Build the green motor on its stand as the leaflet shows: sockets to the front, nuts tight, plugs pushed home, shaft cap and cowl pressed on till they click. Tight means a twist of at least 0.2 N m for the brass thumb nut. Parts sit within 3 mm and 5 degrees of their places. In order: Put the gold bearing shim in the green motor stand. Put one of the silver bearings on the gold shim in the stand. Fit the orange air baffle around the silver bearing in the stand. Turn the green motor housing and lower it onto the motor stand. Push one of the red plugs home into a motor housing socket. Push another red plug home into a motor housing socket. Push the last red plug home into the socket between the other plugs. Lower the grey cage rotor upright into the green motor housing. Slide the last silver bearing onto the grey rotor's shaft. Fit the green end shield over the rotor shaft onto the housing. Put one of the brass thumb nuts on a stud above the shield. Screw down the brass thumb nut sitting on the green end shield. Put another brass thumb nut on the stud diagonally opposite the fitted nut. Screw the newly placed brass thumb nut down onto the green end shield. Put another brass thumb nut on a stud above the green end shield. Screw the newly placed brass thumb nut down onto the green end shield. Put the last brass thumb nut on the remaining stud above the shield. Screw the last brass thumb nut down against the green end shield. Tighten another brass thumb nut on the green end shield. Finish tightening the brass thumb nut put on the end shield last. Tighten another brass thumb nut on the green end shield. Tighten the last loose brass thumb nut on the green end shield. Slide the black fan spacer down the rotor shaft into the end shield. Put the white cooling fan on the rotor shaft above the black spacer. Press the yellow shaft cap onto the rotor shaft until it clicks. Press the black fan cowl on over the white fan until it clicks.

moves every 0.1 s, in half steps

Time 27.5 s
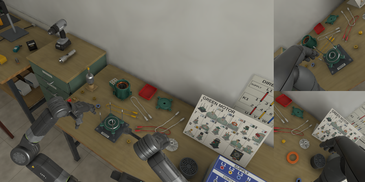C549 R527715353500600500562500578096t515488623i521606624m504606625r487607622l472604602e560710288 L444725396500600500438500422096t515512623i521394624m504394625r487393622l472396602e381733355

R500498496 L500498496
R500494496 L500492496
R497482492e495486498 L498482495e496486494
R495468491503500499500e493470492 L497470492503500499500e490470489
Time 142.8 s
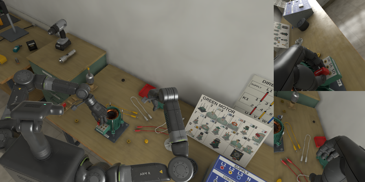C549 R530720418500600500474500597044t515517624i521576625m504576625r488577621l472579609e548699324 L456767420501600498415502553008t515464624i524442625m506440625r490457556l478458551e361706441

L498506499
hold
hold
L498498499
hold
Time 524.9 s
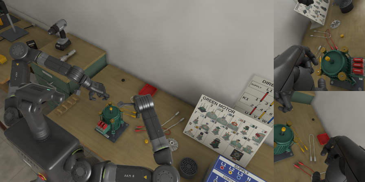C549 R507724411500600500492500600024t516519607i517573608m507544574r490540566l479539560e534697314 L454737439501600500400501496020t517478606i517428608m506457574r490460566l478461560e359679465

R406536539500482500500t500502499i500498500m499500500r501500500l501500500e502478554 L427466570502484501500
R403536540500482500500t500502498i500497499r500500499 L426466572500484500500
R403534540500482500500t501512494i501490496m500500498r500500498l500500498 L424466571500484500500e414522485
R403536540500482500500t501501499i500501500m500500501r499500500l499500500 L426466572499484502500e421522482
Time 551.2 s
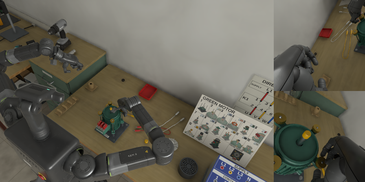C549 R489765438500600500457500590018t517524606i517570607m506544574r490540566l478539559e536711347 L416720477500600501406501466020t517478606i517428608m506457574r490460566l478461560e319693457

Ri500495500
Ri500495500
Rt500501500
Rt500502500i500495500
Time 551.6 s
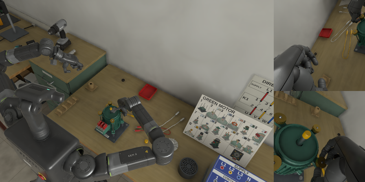C549 R489765438500600500457500590011t517527606i518564608m506544574r490540566l478539559e536711347 L416720477500600501406501466020t517478606i517428608m506457574r490460566l478461560e319693457

Rt500503499i501496498
Rt501513495i502487493m500500497r500500498l501500498
Rt503522488i505479486r500500497
Rt503525487i505477485m500500497l501501497
Rt503526486i505476485m500500497r500500497
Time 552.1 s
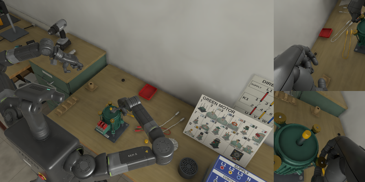C549 R490765438500600500457500590008t517530605i518562606m506544571r490540563l479540557e536711347 L416720477500600501406501466020t517478606i517428608m506457574r490460566l478461560e319693457

Rm500500497r500500497l500500498
Rm500500497l500500498
Rm500500497r500500497l500500498
R500498500500502500500
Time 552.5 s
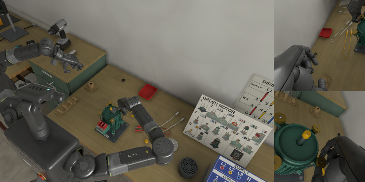C549 R490765438500600500457500590007t517530606i518562607m506544567r490540560l479540554e536711347 L416720477500600501406501466020t517478606i517428608m506457574r490460566l478461560e319693457

R500498500500512500500m500500497r500501497l500501498
R501498498500524500500
R501498498500532500500t504525485m500500497l500501498
R500498500500534500500m500501498r499501498
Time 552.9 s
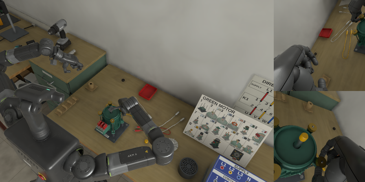C549 R490765438500600500473500596007t517531606i519562607m506544564r491541557l478541552e536710347 L416720477500600501406501466020t517478606i517428608m506457574r490460566l478461560e319693457

R500498500500534500500e498486505
R500498500500532500500
R500498500500532500500
R500498500500530500500r500502499l500501499
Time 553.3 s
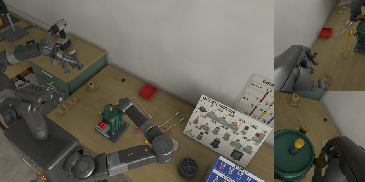C549 R490765438500600500496500600008t517530606i519562607m506545563r490542556l478541551e535708348 L416720477500600501406501466020t517478606i517428608m506457574r490460566l478461560e319693457

R500498500500520500500
hold
hold
hold
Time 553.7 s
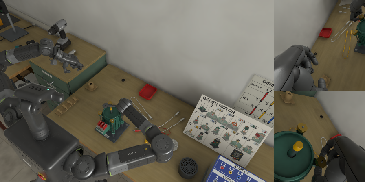C549 R490765438500600500503500600008t517530606i519562607m506545563r490543555l478542551e535708349 L416720477500600501406501466020t517478606i517428608m506457574r490460566l478461560e319693457

R500498500500512500500
R500498500500524500500
R500498500498530499500
R500498500498530499500
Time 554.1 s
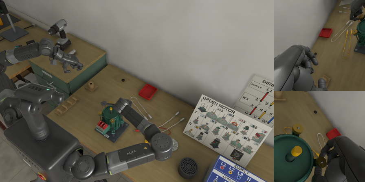C549 R490765438500600500519500598008t517530606i519562607m506545563r490543555l478542551e535708351 L416720477500600501406501466020t517478606i517428608m506457574r490460566l478461560e319693457

R500498500500530500500
R500498500500528500500e493490521
R500498500500518500500
hold
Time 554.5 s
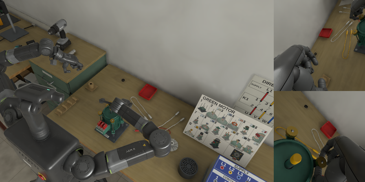C549 R490765438500600500535500594008t517530606i519562607m506545563r490543555l478542551e534707355 L416720477500600501406501466020t517478606i517428608m506457574r490460566l478461560e319693457

hold
Rt503520490i503481490
Rt501507497i501493497
Rt500499500i500499500
Rt500499500i500501500
R500500500498500499500t500498499i500501499
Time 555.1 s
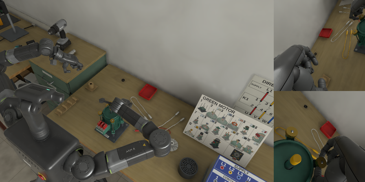C549 R490764438500600500535500594011t517528607i518564608m506545563r490543555l478542551e533707355 L416720477500600501406501466020t517478606i517428608m506457574r490460566l478461560e319693457

Rt500498499i500502499
Rt500495499i499505499m500500502r500499501l500499501
R501498498t500492501i499507500m500499506r500499502l501497503
Rt500494500i499505500m500498507r500498506l501497505
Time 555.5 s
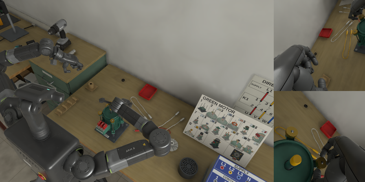C549 R490765438500600500535500594020t517522607i518570607m506544567r490542557l478540552e533707355 L416720477500600501406501466020t517478606i517428608m506457574r490460566l478461560e319693457

Rt500498500m500499507r500499504l501498506
Rt500501499m500500505r500498506
Rt500502500r500499505l500500503
Rm500500502
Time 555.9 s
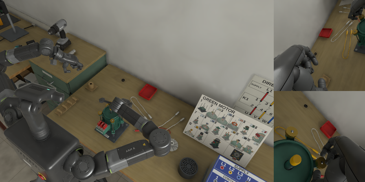C549 R490765438500600500535500594020t517522606i517571607m506543573r490540564l478539558e533707355 L416720477500600501406501466020t517478606i517428608m506457574r490460566l478461560e319693457

Rm500500501l500500502
Rr500500501
Rr500500501
hold
R499498497500484500500
R499498497500456500500
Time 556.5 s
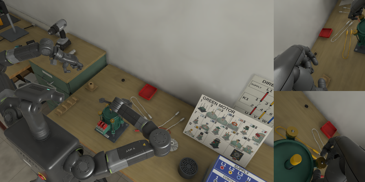C549 R489765438500600499531501595020t517522607i517571607m506543574r490540566l478539560e534707354 L416720477500600501406501466020t517478606i517428608m506457574r490460566l478461560e319693457

R501498498502434501500
R503498499502426501500
R501498498502426501500e507506475
R500498500500426500500
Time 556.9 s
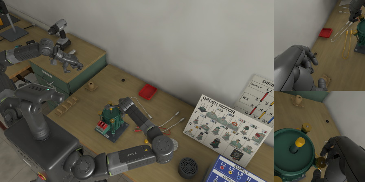C549 R490765438500600500482500598020t517522607i517571607m506543574r490540566l478539560e536709348 L416720477500600501406501466020t517478606i517428608m506457574r490460566l478461560e319693457

R500498500502442501500
R500496500502470501500
hold
R499498497500498500500
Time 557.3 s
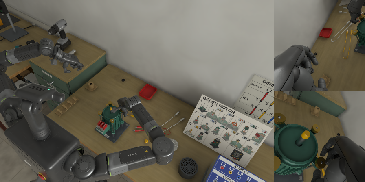C549 R490765438500600500457500590020t517522607i517571607m506543574r490540566l478539560e536710347 L416720477500600501406501466020t517478606i517428608m506457574r490460566l478461560e319693457

hold
hold
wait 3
R500500496
hold
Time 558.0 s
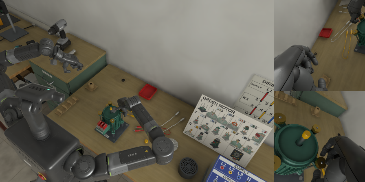C549 R489765438500600500457500590020t517522607i517571607m506543574r490540566l478539560e536711347 L416720477500600501406501466020t517478606i517428608m506457574r490460566l478461560e319693457

hold
hold
Rt501505500i500495501
hold
Ri500495500
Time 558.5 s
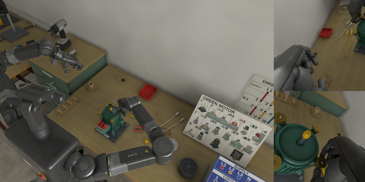C549 R489765438500600500457500590014t517526607i517567608m506543574r490540566l478539560e536711347 L416720477500600501406501466020t517478606i517428608m506457574r490460566l478461560e319693457

Rt500502500i500495500
Ri501495500
Rt500497500i501495500
Rt501507496i502491495m500500499r500500499l501500499
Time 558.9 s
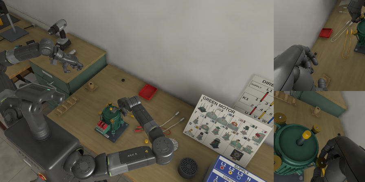C549 R489765438500600500457500590012t517526607i518563609m506543574r490540566l478539560e536711347 L416720477500600501406501466020t517478606i517428608m506457574r490460566l478461560e319693457

Rt502518491i504483489m500500497r500500497l501500497
Rt503526487i505477483
Ri505478485m500500497r500500497
Rt502525487i506476484m500500497r500500497l501501497
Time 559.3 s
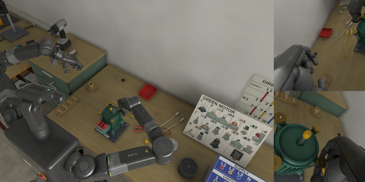C549 R489765438500600500457500590008t519530605i518562607m506543570r490540563l479539557e536711347 L416720477500600501406501466020t517478606i517428608m506457574r490460566l478461560e319693457

Rm500500497
Rm500500497r500500497
Rm500500497r500500497l500500498
hold
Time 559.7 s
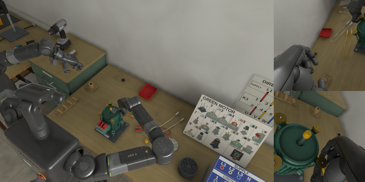C549 R489765438500600500457500590007t519531606i518563608m506543566r490540559l479540553e536711347 L416720477500600501406501466020t517478606i517428608m506457574r490460566l478461560e319693457

R501498498500506500500i506475483m500500497r500501497l500500498
R501496498500520500500
R501496498500530500500e497484501
R503498499498532499500t501523486m500501499r499501499l500501499
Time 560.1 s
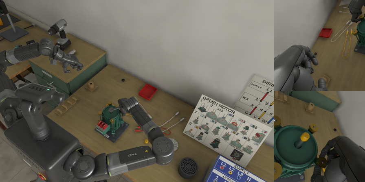C549 R489765438500600500471500596007t519531606i518562607m506543564r490541557l479540552e536709347 L416720477500600501406501466020t517478606i517428608m506457574r490460566l478461560e319693457

R503498499500532500500
R503498499500532500500
R503496499500532500500m500501499r500502499l500501499
R503496499500534500500
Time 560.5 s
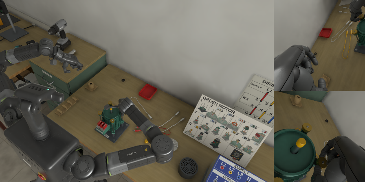C549 R489765438500600500493500600007t519531606i518562607m506545563r490542556l478541551e535708348 L415720477500600501406501466020t517478606i517428608m506457574r490460566l478461560e319693457

R503498499500526500500
R503498499500514500500
hold
hold
